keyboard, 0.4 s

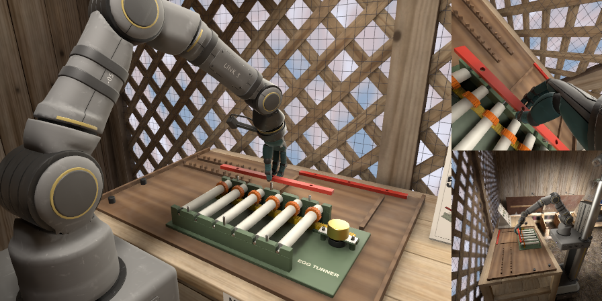R 99 340 758, -12 98 -17, 58 21 79, 13, tips 13 27 105, 18 52 105, 3 53 105. Base. Camera 1300, -1 34 94, 100 4 0

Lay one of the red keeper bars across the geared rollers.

> a1 f17 i1 e1 x13
